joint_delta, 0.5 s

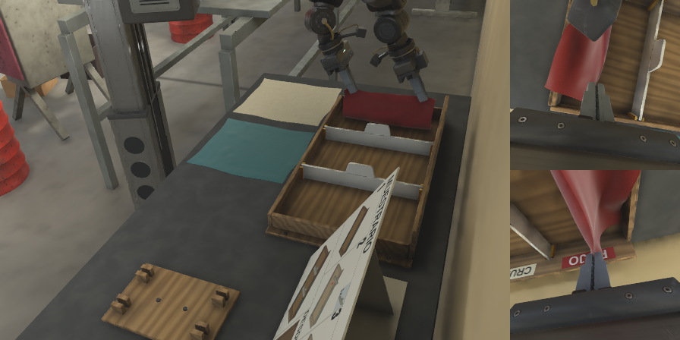R joints 83 1 -124 54 -54 -14 -8, 704 -143 113, 43 -18 -88, 39 92 0, 2. L joints 71 -2 -99 83 -62 -42 144, 530 -71 112, 43 -18 -88, -38 -92 0, 2. Torso joints 881. Base. Camera 336 -1306 734, -7 81 -58, 100 3 -7

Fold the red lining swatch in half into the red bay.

R448577505549560435458498 L445411447374584493457498 T501 B500500500
